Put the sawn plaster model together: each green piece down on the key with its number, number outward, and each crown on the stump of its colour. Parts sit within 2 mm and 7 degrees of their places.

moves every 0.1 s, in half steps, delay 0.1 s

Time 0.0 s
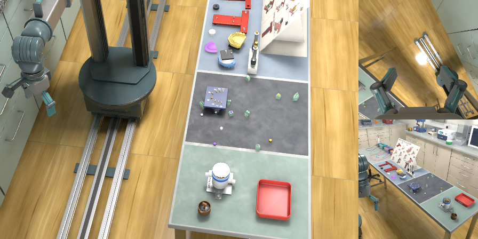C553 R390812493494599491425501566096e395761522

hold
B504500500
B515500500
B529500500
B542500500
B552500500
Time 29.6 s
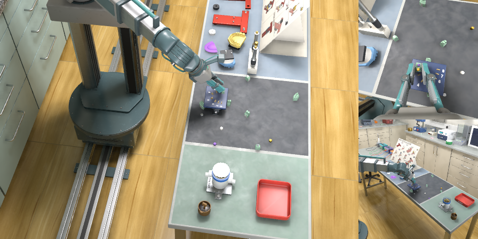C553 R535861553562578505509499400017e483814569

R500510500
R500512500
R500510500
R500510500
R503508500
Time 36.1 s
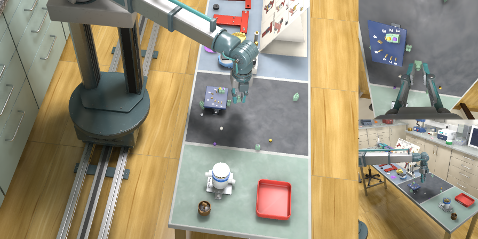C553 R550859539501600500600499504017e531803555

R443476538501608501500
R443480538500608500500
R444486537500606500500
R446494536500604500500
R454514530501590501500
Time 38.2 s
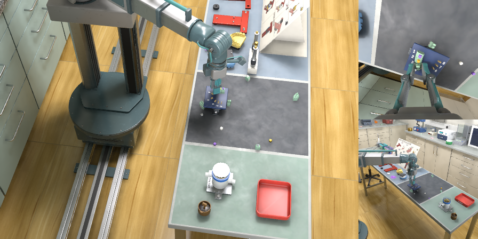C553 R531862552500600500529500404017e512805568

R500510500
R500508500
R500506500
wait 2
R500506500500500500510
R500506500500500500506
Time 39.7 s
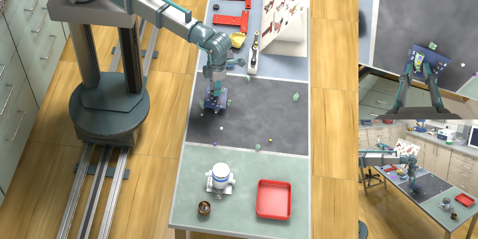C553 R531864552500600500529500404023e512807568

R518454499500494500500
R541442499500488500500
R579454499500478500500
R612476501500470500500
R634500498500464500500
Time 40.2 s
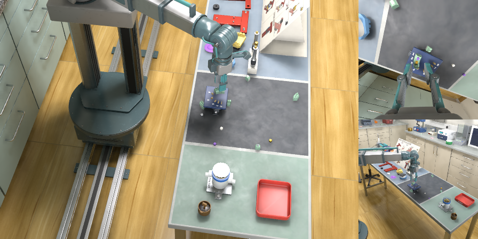C553 R537855552500600500535500406029e518799568

R643514499500462500500
R643520499500460500500
R644522500500460500500
R643522499500460500500
R643522499500460500500
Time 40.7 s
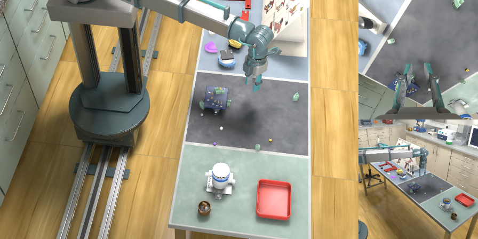C553 R568857552499600500561500420029e547801565

R640522498500460500500
R636522500501462499500
R620524498500468497500
R599524499500474497500
R564524500500482500500
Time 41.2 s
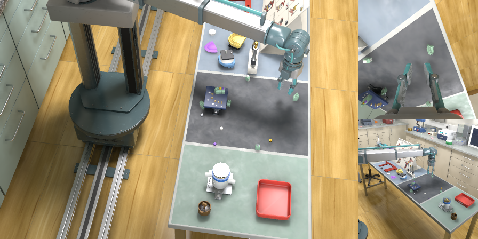C553 R599862551499600500581501442029e577805564

R534520501500490500500
R513514502
hold
hold
hold
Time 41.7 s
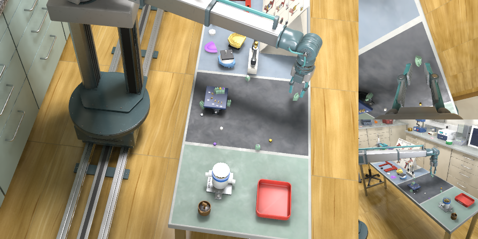C553 R607866551500600500586500449029e586809563

R500506497
R500514497
R500526497
R499532499
R499530499
R500522500
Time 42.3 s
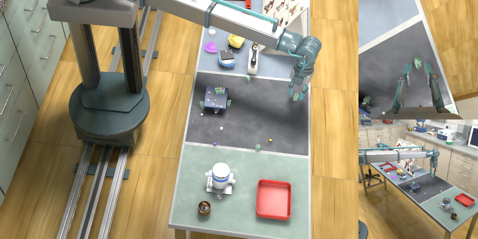C553 R607870551500600500586500448029e585812563

R500514500
hold
hold
R500500500500500500488
hold
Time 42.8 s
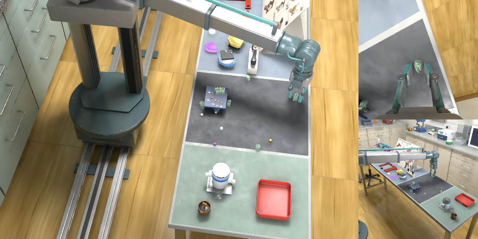C553 R607873551500600500586500448029e585815563

hold
hold
hold
hold
R500488500
R494474500
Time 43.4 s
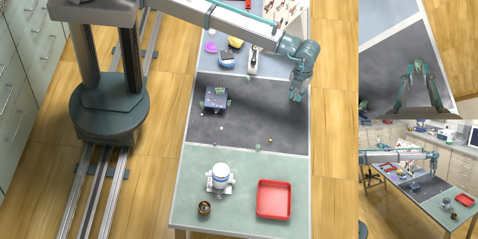C553 R607872551500600500586500448018e585814563

R475454500
R449442499500504500500
R415442498500506500500
R390450498500508500500
R371460496500510500500
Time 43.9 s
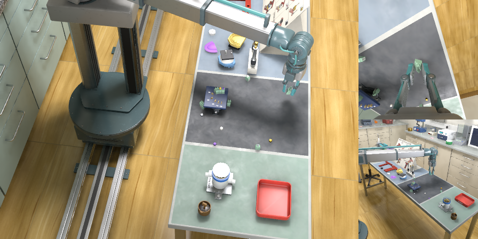C553 R597862551500600500584500446018e578806563

R364464495500510500500
R361466497500510500500
R360466496500510500500
R361468497500510500500
R363468496500510500500
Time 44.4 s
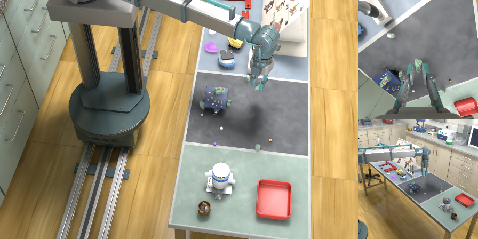C553 R567854550500600500580500440018e549799564

R361468497501510501500
R363472496500510503500
R369490496500510503500
R384512498499510501500
R415540498
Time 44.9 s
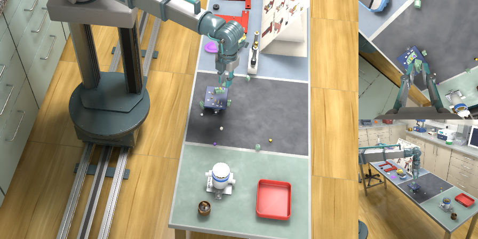C553 R536849549500600500575500434018e520794565

R449558499500504500500
R479556498
R493542498
R499522499
R500510500
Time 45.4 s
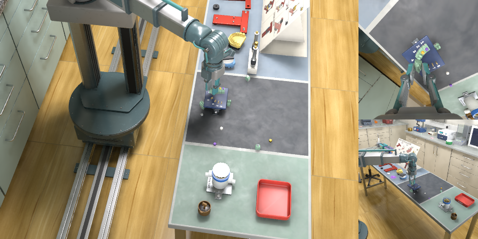C553 R527859549500600500573500432018e509802565

hold
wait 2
R500502503
R501504504
R501506504
R501506501
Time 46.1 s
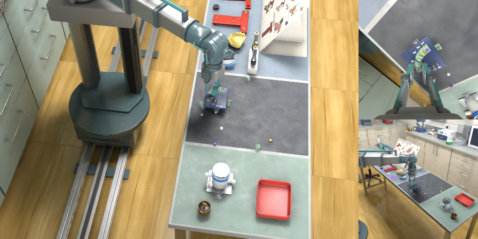C553 R528860549500600500573500432018e509804566

R500508500
R500510500
R500512500
R500512500
R500512500
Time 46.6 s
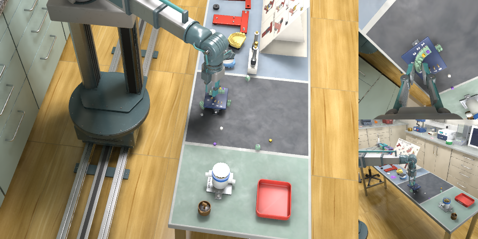C553 R528862549500600500573500432019e509805566

R500510500
hold
hold
R500504500500500500506
hold
